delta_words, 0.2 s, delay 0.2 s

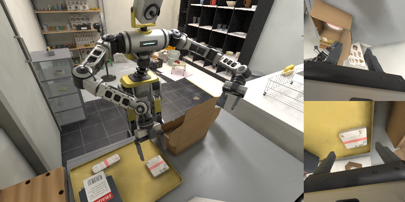R 21 572 425, 26 87 -42, 85 0 53, 105. L 404 468 650, -50 64 -58, 76 0 -65, 60. Base. Camera 1451, 1 57 82, 100 -2 0

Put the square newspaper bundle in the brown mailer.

R right 1 tipaway 0 close 3 L up 1 away 1 B500500500
